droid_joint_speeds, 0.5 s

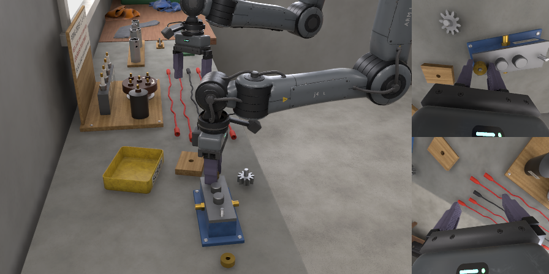R joints 10 -6 -25 95 25 -103 128, 459 -46 1030, 2 15 -99, 80 -60 -7, 94. L joints -6 -2 13 98 -23 -93 -2, 390 291 924, 0 0 -100, 20 98 0, 34. Torso joints 726. Base. Camera 385 1055 1465, 3 -87 -50, -100 -3 0

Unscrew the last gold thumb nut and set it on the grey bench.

[0.00, 0.00, 0.00, 0.00, 0.00, 0.00, 0.00, 0.00, 0.11, -0.03, 0.21, -0.10, -0.93, -0.01, -1.36, 0.63, 0.000, 0.000, 0.000, 0.000]
